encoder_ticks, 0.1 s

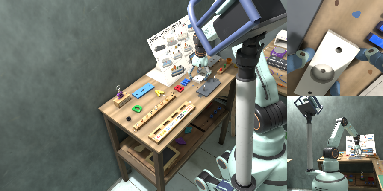R joints 20 23 99 5 46 -34, 455 -168 16, 0 0 -100, 98 20 0, 70, tips 0 -44 147, 37 22 146, -36 21 146. Torso joints 143. Base. Camera -285 719 923, 62 -40 -68, -61 -79 -9
2272,2313,3178,2108,2575,1657,70,0,-44,147,37,22,146,-36,21,146,143,0,0,2048

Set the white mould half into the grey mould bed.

2272,2313,3178,2108,2576,1657,49,0,-35,145,27,15,145,-27,15,145,143,0,0,2048
